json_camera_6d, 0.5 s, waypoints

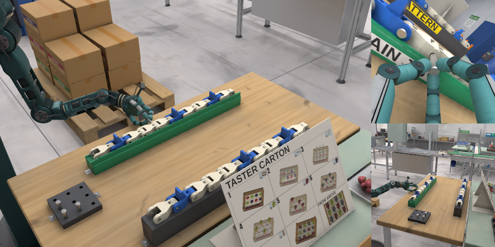R -152 -20 1489, 58 46 -67, -81 22 -55, 10, tips 0 -12 152, 12 7 152, -12 7 152. Base. Camera 921, -4 -80 -59
{"arm": {"position": [-0.152, -0.020, 1.489], "rotation": [0.104, -0.862, -0.496, -0.808, 0.218, -0.547], "gripper": 0.010, "thumb": [0.000, -0.012, 0.152], "index": [0.012, 0.007, 0.152], "middle": [-0.012, 0.007, 0.152]}, "base": [0.000, 0.000, 0.000]}

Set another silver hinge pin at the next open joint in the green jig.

{"arm": {"position": [-0.140, -0.010, 1.476], "rotation": [0.104, -0.862, -0.497, -0.808, 0.218, -0.547], "gripper": 0.000, "thumb": [0.000, -0.001, 0.146], "index": [-0.003, -0.002, 0.143], "middle": [0.004, -0.002, 0.143]}, "base": [0.000, 0.000, 0.000]}
